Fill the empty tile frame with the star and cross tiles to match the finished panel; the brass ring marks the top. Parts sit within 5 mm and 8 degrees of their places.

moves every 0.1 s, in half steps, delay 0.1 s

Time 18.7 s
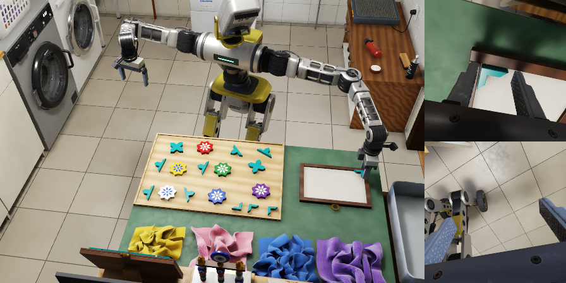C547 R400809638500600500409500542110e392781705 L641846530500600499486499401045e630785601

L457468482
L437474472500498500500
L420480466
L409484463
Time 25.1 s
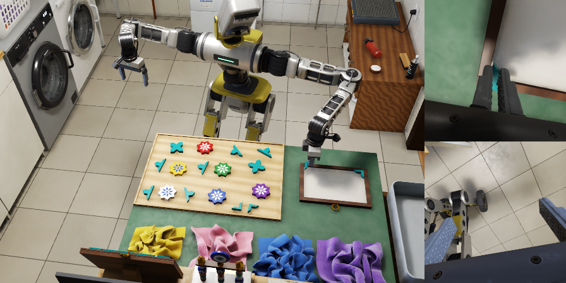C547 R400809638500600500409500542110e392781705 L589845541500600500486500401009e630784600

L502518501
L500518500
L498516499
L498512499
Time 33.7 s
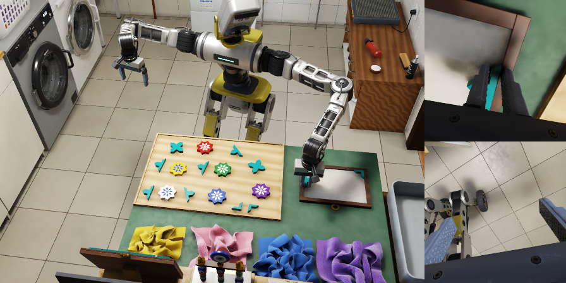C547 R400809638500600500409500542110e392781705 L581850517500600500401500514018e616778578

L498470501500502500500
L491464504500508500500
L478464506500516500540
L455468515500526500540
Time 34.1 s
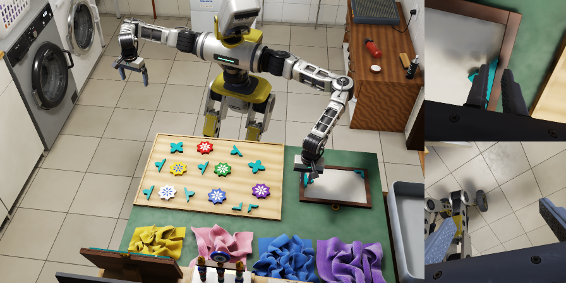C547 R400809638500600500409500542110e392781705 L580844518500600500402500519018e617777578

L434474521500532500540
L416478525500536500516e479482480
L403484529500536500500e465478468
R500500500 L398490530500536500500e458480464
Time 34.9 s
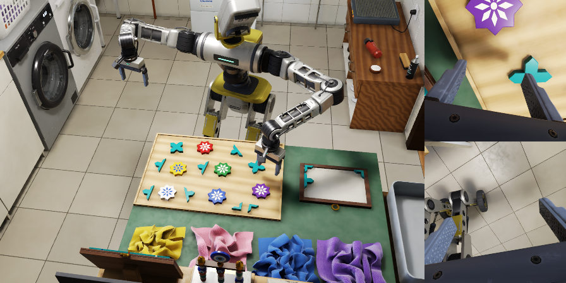C547 R400809638500600500409500542110e392781704 L541838530500600500425500566074e604771567

L398500530500536500500e429484464
L398506532500536500500e422484466
L400510531500536500500
L414514526500536500500
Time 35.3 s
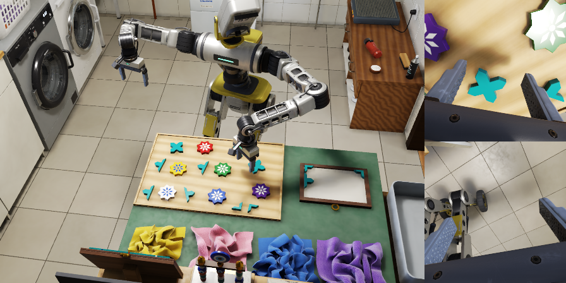C547 R400809638500600500409500542110e392781704 L521838536500600500443500582074e588768559

L430516520499534502500
L453512514499528502500
L473508509502520501500
L487504503
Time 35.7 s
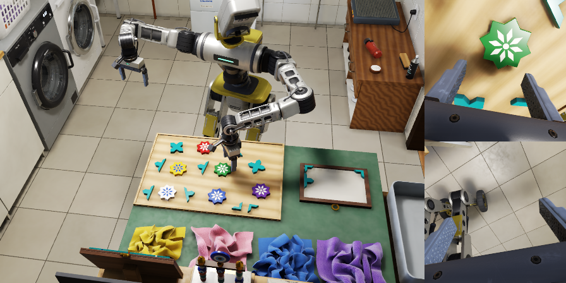C547 R400809638500600500409500542110e392781704 L505842541500600500467500594074e574769555

L496502501499502502500
L502500501
hold
L500500500
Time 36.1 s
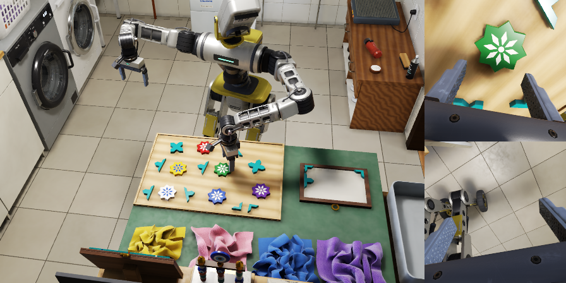C547 R400809638500600500409500542110e392781704 L504842541500600500469500595074e573770554

L498506501
L497514503
L499524504
L501530502
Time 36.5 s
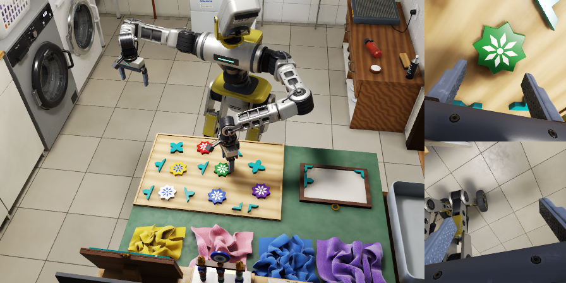C547 R400809638500600500409500542110e392781704 L503844542499600500469500595074e573771554

L500528500
L500524500e494504498
L500516500
L501510498
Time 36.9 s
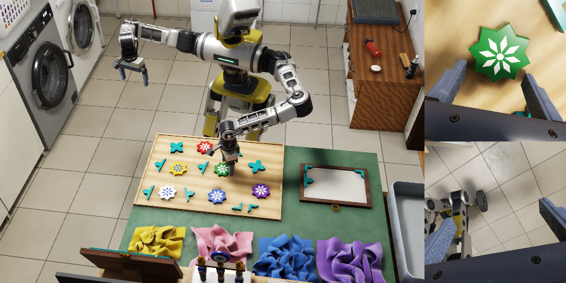C547 R400809638500600500409500542110e392781704 L504850542500600500469500595074e572773554

hold
hold
L500498500500500500460
hold
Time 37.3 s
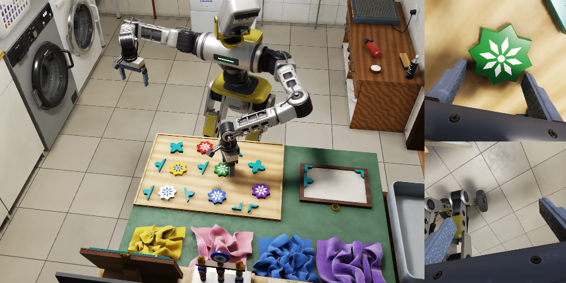C547 R400809638500600500409500542110e392781704 L504851542499600500469500595074e571773554

hold
hold
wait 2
L500484500
L500470500
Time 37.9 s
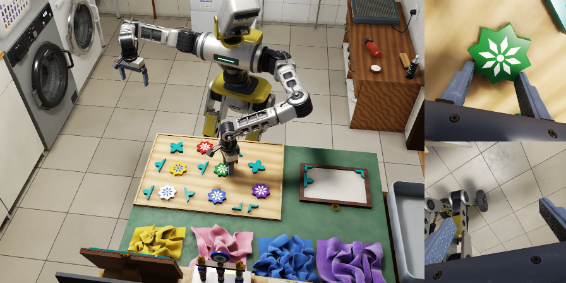C547 R400809638500600500409500542110e392781704 L504851542500600500469500595054e571773554

L508462500500504500500
L523464498501506498500
L543468495500508500500
L562474494500510500500
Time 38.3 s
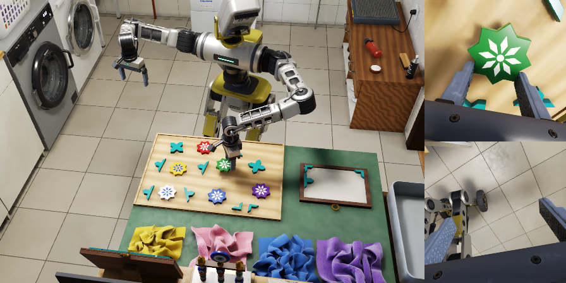C547 R400809638500600500409500542110e392781704 L507843541500600500472500596054e575770555

L579476491500512500500
L590480489500512500500e582492533
L594488488500512500500
L596496489501512498500
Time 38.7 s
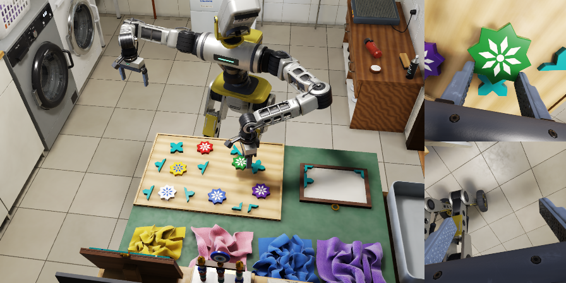C547 R400809638500600500409500542110e392781704 L525838539499600500481500598054e591769560

L596500489501510498500
L596500489500510500500
L596500489500512500500
L594500488500512500500
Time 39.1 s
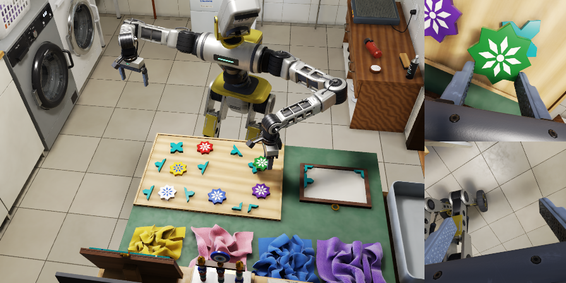C547 R400809638500600500409500542110e392781704 L547838537499600500490500599054e608772570

L594500488501512498500
L594500488501512498500
L596500491500512500500
L596502489498512499500
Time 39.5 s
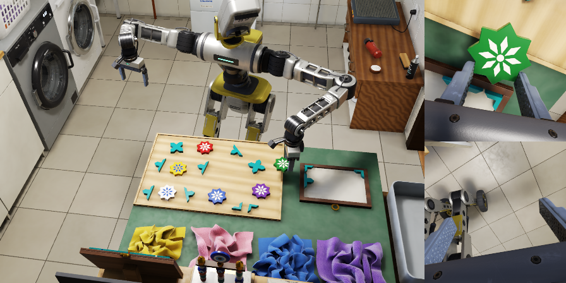C547 R400809638500600500409500542110e392781704 L568838534500600500499500600054e620777582

L594510488498512499500
L592518490501510498500
L581524491501510498500
L567524491500512500500
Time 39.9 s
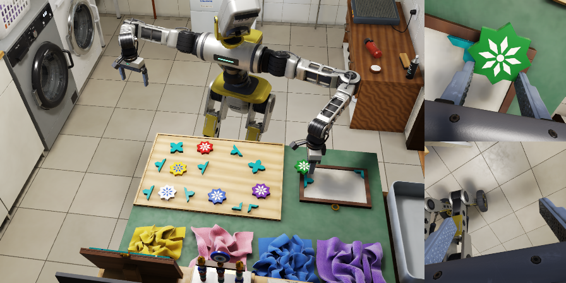C547 R400809638500600500409500542110e392781704 L586840532500600500507500600054e626781592

L545520496500510500500
L526514497500506500500
L511506499
hold
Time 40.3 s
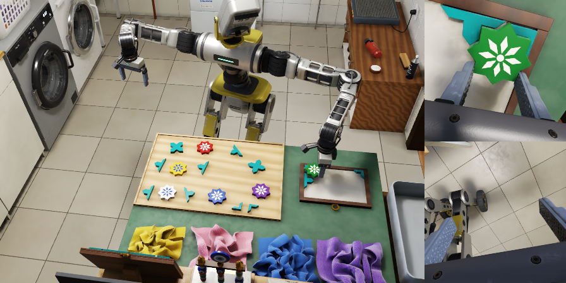C547 R400809638500600500409500542110e392781704 L598845531500600500514500599054e628783596

hold
hold
L501504498
L501508498500498500500
L501512498
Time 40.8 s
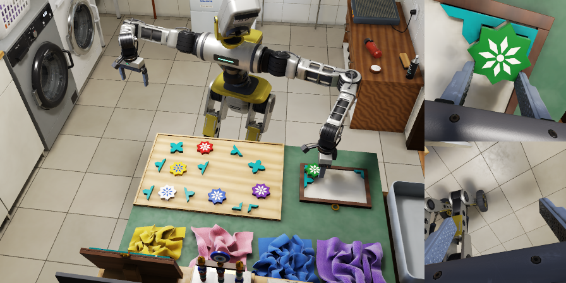C547 R400809638500600500409500542110e392781704 L598845531500600500514500599054e628783596

L500516500
L500518500
L500518500
L500512500
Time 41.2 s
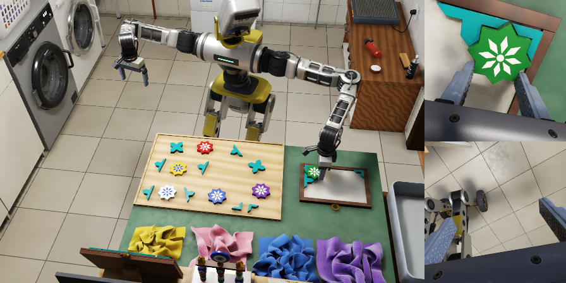C547 R400809638500600500409500542110e392781704 L598848531500600500513500599054e628783595

L500506500500500500510
L500502500500500500509
hold
hold
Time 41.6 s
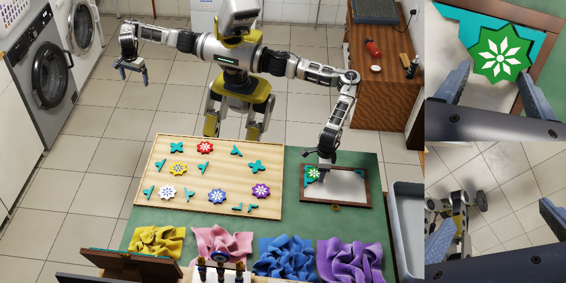C547 R400809638500600500409500542110e392781704 L598850531500600500513500599063e628783595

hold
hold
L500484500
L498470501
L491464504500506500500
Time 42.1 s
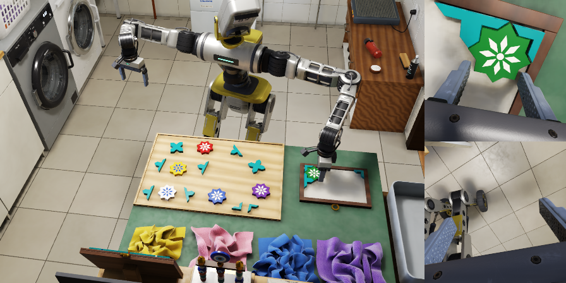C547 R400809638500600500409500542110e392781704 L598848531500600500513500599063e628783595

L479464509500512500465
L458470516500518500500
L440474521500524500500
L424478527500528500500
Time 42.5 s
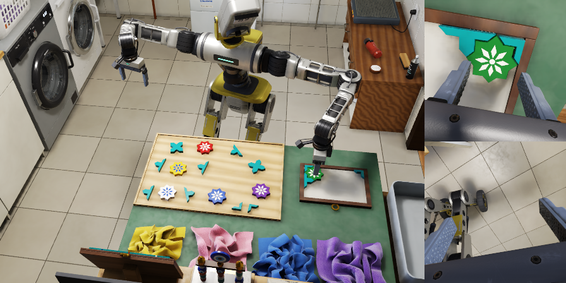C547 R400809638500600500409500542110e392781704 L591841533500600500524500597063e628782596

L412484532500528500500
L408492535500526500500
L408498535500526500500e478482461
Re501494502 L408500535502526501500e471476455
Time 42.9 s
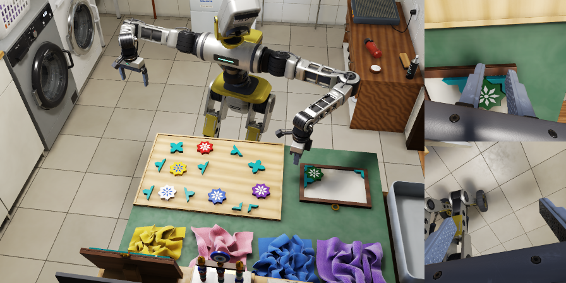C547 R400809638500600500409500542110e392781704 L572838541501600499543500590028e625781590

Re499500502 L408500535501526502500e466474451
L408500535499528502500e458476449
L408500535500528500500
L408500535500526500500
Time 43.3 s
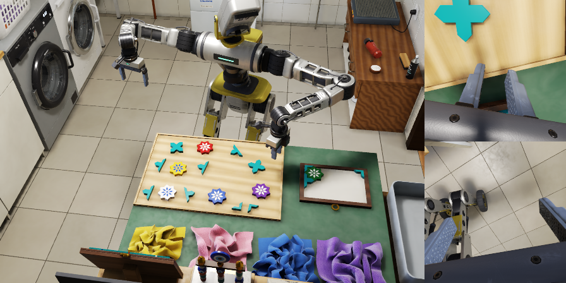C547 R400809638500600500409500542110e392781705 L551838548500600499561500579028e618775580

L408502535501526502500
L408506533502526501500
L411510532500526500500e421482447
L422514528499528502500e426484459
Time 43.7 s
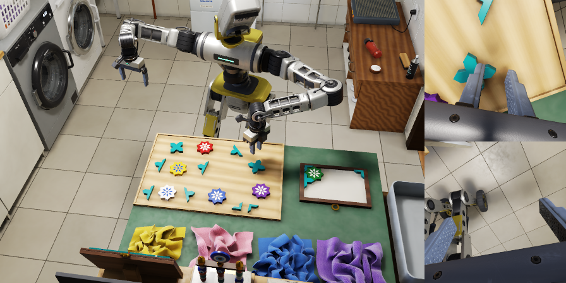C547 R400809638500600500409500542110e392781704 L530839556501600500576500565028e603771566

L437514524499526502500
L456512515500520500500
L473508509500514500500
L488504505
